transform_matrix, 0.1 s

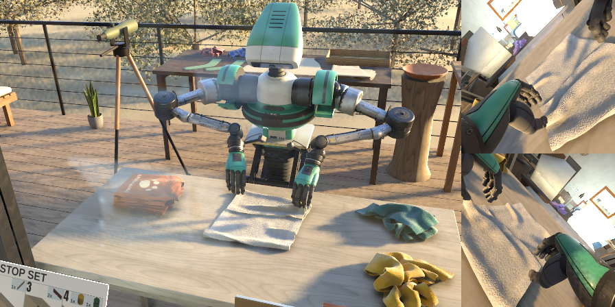R 442 -44 874, 15 4 -99, 94 31 15, 34, tips 15 23 124, 21 71 125, 4 71 125, -12 72 122, -27 74 109. L 451 181 862, 11 -3 -99, -97 21 -11, 34, tips 15 -23 124, 21 -71 125, 4 -72 125, -13 -72 122, -27 -74 109. Base. Camera 1795 398 1733, -84 -30 -45, -32 95 -4
right matrix: -0.314 0.938 0.149 0.442 0.949 0.312 0.037 -0.044 -0.012 0.153 -0.988 0.874; gripper: 0.034; thumb: 0.015 0.023 0.124; index: 0.021 0.071 0.125; middle: 0.004 0.071 0.125; ring: -0.012 0.072 0.122; little: -0.027 0.074 0.109
left matrix: -0.211 -0.971 0.108 0.451 -0.977 0.209 -0.032 0.181 0.009 -0.112 -0.994 0.862; gripper: 0.034; thumb: 0.015 -0.023 0.124; index: 0.021 -0.071 0.125; middle: 0.004 -0.072 0.125; ring: -0.013 -0.072 0.122; little: -0.027 -0.074 0.109
base: 0.000 0.000 0.000

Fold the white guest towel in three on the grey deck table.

right matrix: -0.213 0.965 0.153 0.431 0.977 0.211 0.029 -0.040 -0.004 0.155 -0.988 0.871
left matrix: -0.221 -0.968 0.120 0.455 -0.975 0.219 -0.034 0.184 0.007 -0.124 -0.992 0.862; thumb: 0.015 -0.022 0.124; middle: 0.004 -0.071 0.125; little: -0.027 -0.073 0.109
